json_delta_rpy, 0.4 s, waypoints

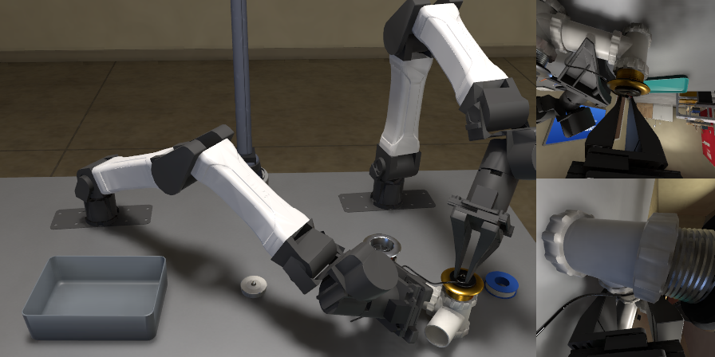R 374 255 35, -18 91 -37, -32 30 90, 39. L 426 300 117, 54 -47 -70, 65 76 -1, 14. Camera 1026 -55 677, -84 9 -53, 10 99 0

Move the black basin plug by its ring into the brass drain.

{"right": {"position": {"x": -0.1, "y": -0.1, "z": 0.1}, "grip": 0.72}, "left": {"position": {"x": -0.1, "y": -0.8, "z": -0.1}, "rotation": {"roll": -0.2, "pitch": 0.0, "yaw": -0.1}, "grip": 0.38}}
